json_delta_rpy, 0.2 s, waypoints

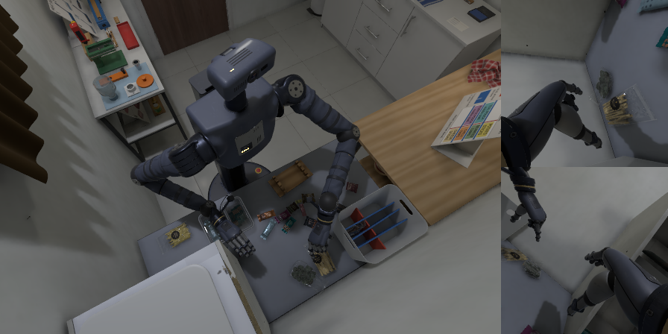R 371 -233 160, 79 4 -62, 61 13 78, 96, tips 15 -12 123, 21 106 124, 4 106 125, -13 107 122, -28 104 102. L 573 16 137, 61 4 -79, -7 100 0, 71, tips 15 11 123, 15 -104 124, 6 -44 74, -10 -40 66, -22 -39 59. Base. Camera 516 -277 1274, -34 23 -91, 62 79 -3

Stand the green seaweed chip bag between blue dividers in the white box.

{"right": {"position": {"x": 0.0, "y": 0.0, "z": -0.1}, "thumb": {"thumb_x": -0.1, "thumb_y": 0.1, "thumb_z": 0.0}, "index": {"index_x": 0.0, "index_y": -0.1, "index_z": 0.0}, "ring": {"ring_x": 0.0, "ring_y": -0.1, "ring_z": 0.0}}, "left": {"position": {"x": 2.0, "y": 1.1, "z": -33.0}, "rotation": {"roll": 0.1, "pitch": 0.1, "yaw": -0.7}, "grip": 0.74, "thumb": {"thumb_x": 0.1, "thumb_y": 0.2, "thumb_z": -0.1}, "index": {"index_x": -0.1, "index_y": -0.1, "index_z": 0.0}, "middle": {"middle_x": 0.0, "middle_y": 0.0, "middle_z": 0.1}, "ring": {"ring_x": -0.1, "ring_y": 0.0, "ring_z": -0.4}, "little": {"little_x": 0.2, "little_y": 0.0, "little_z": 0.1}}}
